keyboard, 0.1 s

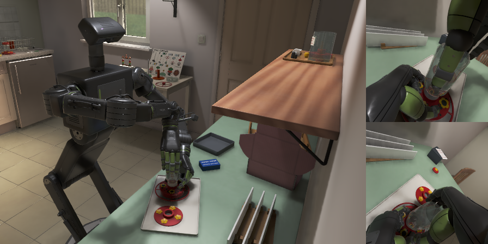R -11 607 984, 0 100 0, 9 0 -100, 76, tips 15 1 124, 21 92 125, 4 92 125, -12 93 122, -27 94 108. L -9 700 989, -54 61 -58, -72 2 69, 36, tips 18 -12 125, 16 -81 126, 6 -43 74, -10 -40 66, -22 -39 60. Base. Camera 741, 2 39 92, 100 -4 0

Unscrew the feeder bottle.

L> x1 thumb -1 0 0
